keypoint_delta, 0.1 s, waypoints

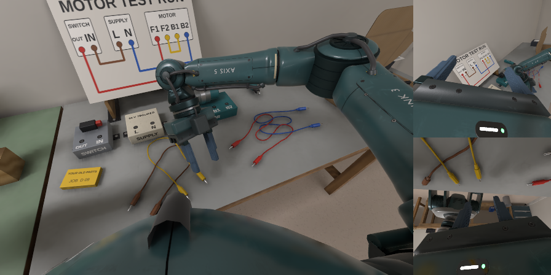R -4 361 239, 31 80 -51, 76 12 64, 50. L -302 -13 205, 36 7 93, 83 43 -35, 110. Base. Head -9 49. Camera 447, 0 75 66, 100 0 0

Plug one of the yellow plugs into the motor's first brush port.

R483514503515500502517489501 L500500500 B500499500 E502499
